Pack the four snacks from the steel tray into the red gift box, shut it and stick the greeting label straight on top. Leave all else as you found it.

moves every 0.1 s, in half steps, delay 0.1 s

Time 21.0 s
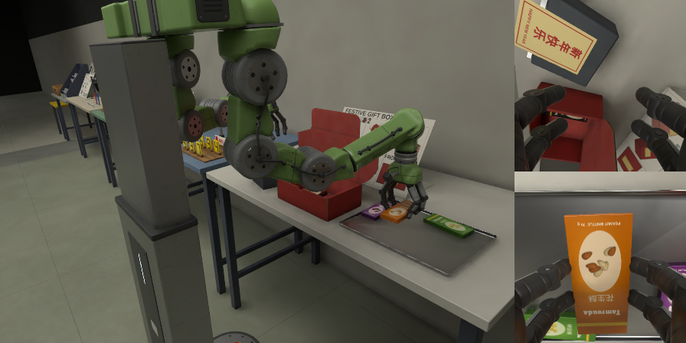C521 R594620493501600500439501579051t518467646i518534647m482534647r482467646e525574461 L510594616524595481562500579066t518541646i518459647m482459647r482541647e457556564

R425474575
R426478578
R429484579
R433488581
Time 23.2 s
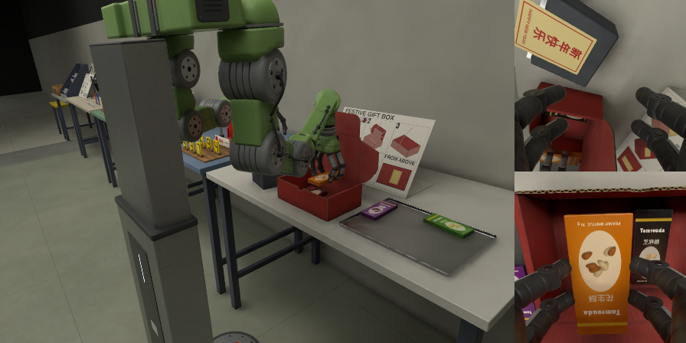C521 R551614546500600500440500580051t518467646i518534647m482534647r482467646e514573482 L510594616525595481562500579066t518541646i518459647m482459647r482541647e457556564

hold
R499510497
R499524497
R499544497
R499562497
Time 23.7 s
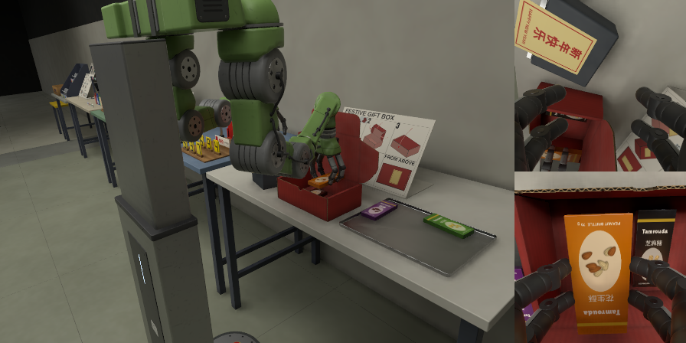C521 R551617546500600500440500580051t518467646i518534647m482534647r482467646e514575482 L510594616525595481562500579066t518541646i518459647m482459647r482541647e457556564

R499572497
R499570497
R499558497
R499540497t500510498i500484496m500484496r500515496
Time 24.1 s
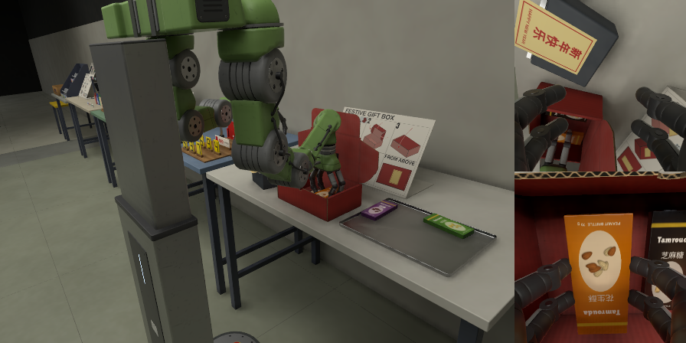C521 R551632546500600499440500580051t518467646i518534647m482534647r482467646e513581480 L510594616524595481562500579066t518541646i518459647m482459647r482541647e457556564

R499524497t500503499i500495499m500494499r500505499
R499512497t500499500i500501500m500501500r500499500
R499504497t500499500i500501500r500499500
Rt500499500i500502500m500502500r500499500
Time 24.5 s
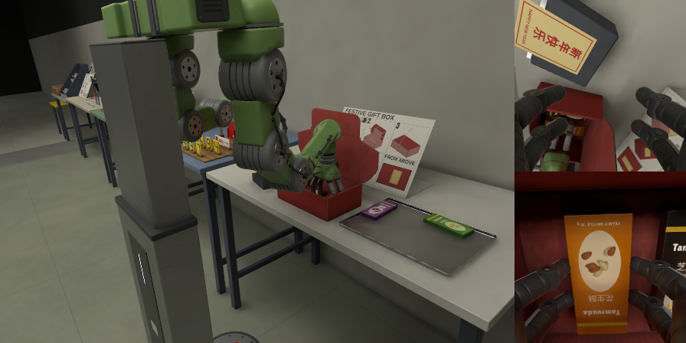C521 R551639546500600500440500580053t518466646i518535647m482535647r482466646e513584480 L510594616525595481562500579066t518541646i518459647m482459647r482541647e457556564

Rt500498500i500502500m500502500r500498500
Rt500494500i500506500m500506500r500494500
Ri500505500r500494500
Rm500504500
Rm500501500
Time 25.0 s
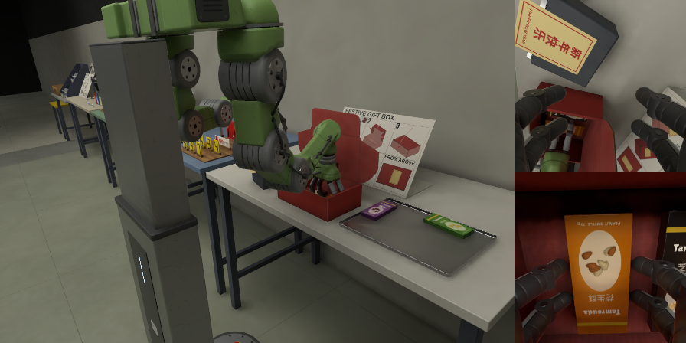C521 R551639546500600500440500580061t518462646i518539647m482539647r482462646e512584479 L510594616525595481562500579066t518541646i518459647m482459647r482541647e457556564

R499488497
R499472497
R499444497
R499418497
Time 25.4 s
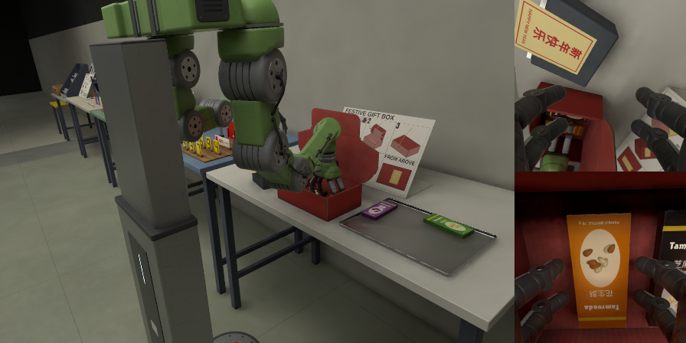C521 R551636546500600500440500580066t518459646i518541647m482541647r482459646e513583479 L510594616524595481562500579066t518541646i518459647m482459647r482541647e457556564

R505412491500498500500
R512418479497492501500
R524436463497484501500
R535458446499476502500
